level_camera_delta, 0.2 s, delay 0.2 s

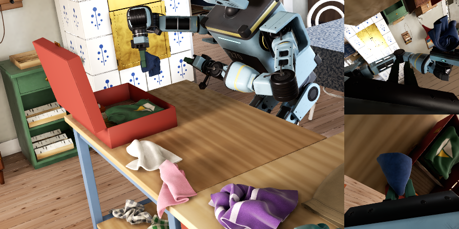R -191 607 2099, 2 96 -27, -9 -27 -96, 14. L 0 623 2137, -63 -6 78, -57 -64 -51, 13. Base. Camera 791, -4 38 93, 99 11 0

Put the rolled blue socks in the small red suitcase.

R475503472485477504496 L500500500 B500500500
